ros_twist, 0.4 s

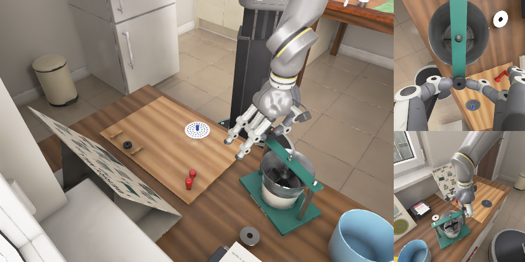R 600 47 921, 0 0 -100, 59 -81 0, 24, tips 0 -26 157, 30 111 168, 0 22 159, -30 112 167. Base. Camera 1193 -23 1461, -72 -16 -68, -22 98 -1

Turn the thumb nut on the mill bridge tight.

twist: {linear: {x: 0.000, y: -0.001, z: 0.001}, angular: {x: 0.01, y: 0.01, z: -1.86}}
gripper: {position: 0.010}
thumb: {thumb_x: 0.000, thumb_y: 0.000, thumb_z: 0.000}
index: {index_x: 0.000, index_y: -0.023, index_z: 0.013}
middle: {middle_x: 0.000, middle_y: 0.000, middle_z: 0.000}
ring: {ring_x: 0.000, ring_y: -0.024, ring_z: 0.014}
cmd_vel: {linear: {x: 0.000, y: 0.000}, angular: {z: 0.000}}
